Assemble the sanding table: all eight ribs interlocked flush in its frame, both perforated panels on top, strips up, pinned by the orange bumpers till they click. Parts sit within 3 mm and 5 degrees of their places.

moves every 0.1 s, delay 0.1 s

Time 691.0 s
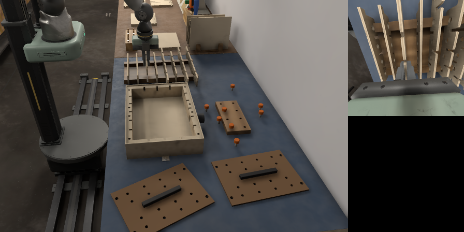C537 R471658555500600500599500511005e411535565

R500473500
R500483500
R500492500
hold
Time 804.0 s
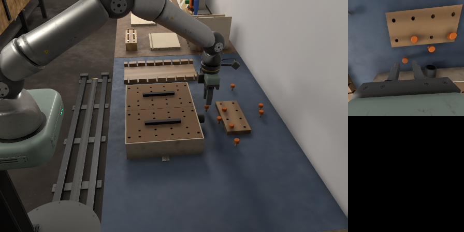C537 R533663486499600500511500401033e460560456

R500502500
hold
hold
R500506501
R500513501
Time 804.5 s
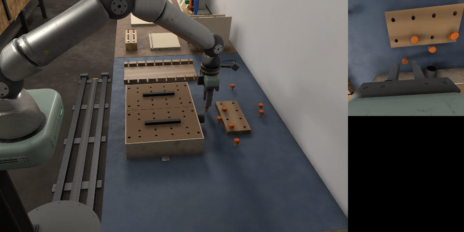C537 R533664486500600500511500401033e461561456

R501514501
R500510501
R500506501
R500502500
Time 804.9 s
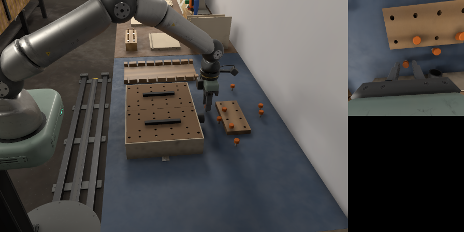C537 R533670487499600500511500401033e462564457

hold
R500499500500500499466
hold
R500500500
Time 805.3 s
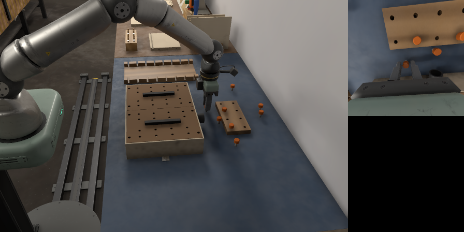C537 R533670487500600500511500401016e462564457

hold
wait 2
R500494500
R500485500
R500473500
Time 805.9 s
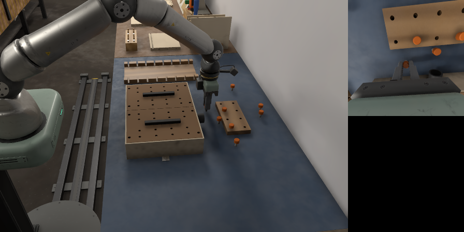C537 R533669487500600500511500401016e462563457

R499465500
R494461499
R487464497
R475473494
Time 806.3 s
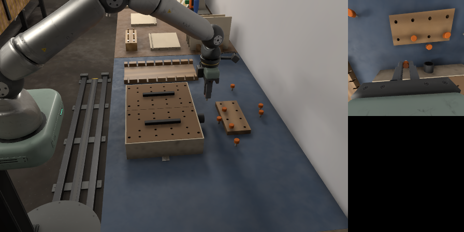C537 R532655487501600500511500401016e457555456

R464484492
R457492491
R453498490
R452500489
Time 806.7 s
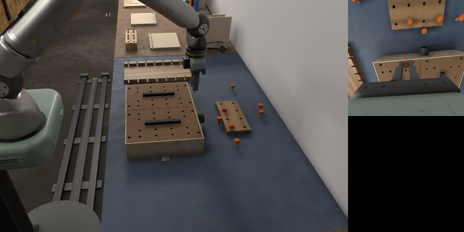C537 R517646484501600500511500401016e446541452

R452500489
R452501490
R452500490
R452500489
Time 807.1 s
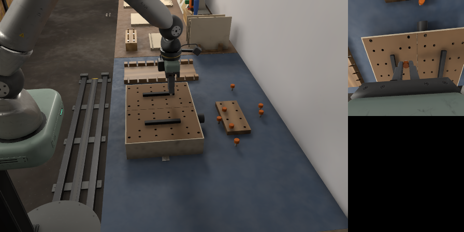C537 R496647479501600500511500401016e433529449

R452500489
R453501490
R455502490
R462505491
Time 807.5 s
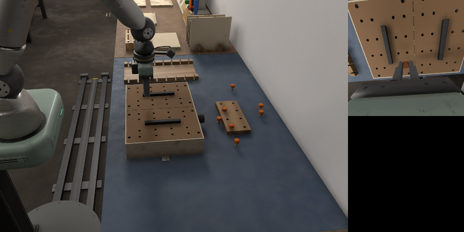C537 R474647474501600500511500401016e420521446

R471509494
R483509496
R493507498
R498504499
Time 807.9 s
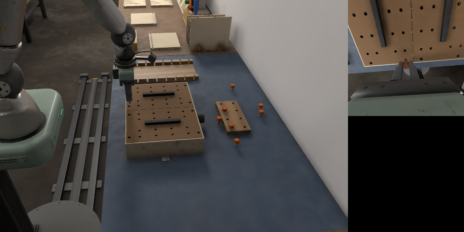C537 R461650471501600500511500401016e414519445

hold
hold
hold
R500502501
R500504501
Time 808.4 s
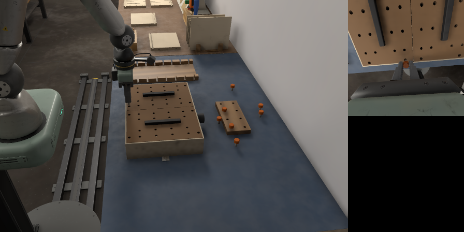C537 R461651471500600500511500401016e415519445

R501505501
R500505500
R500505500
R500506500
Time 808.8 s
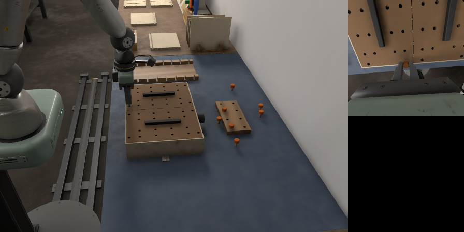C537 R461653471500600500511500401016e417520446

R500506500
R500506500
R500505500
R500505500
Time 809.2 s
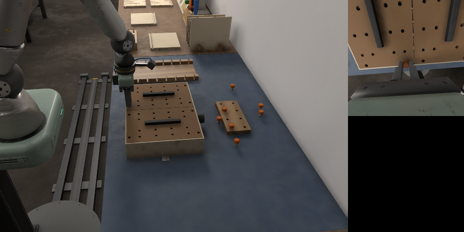C537 R461656471500600500511500401016e419521447

R500505500
R500505500
hold
hold
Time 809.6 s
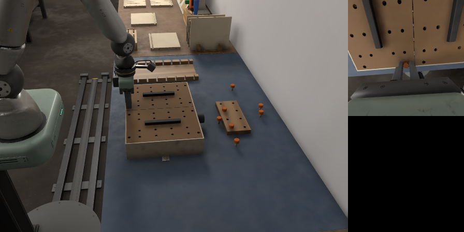C537 R461657471500600500511500401016e420521448

hold
R500501500
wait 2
R500501500500500500516
hold
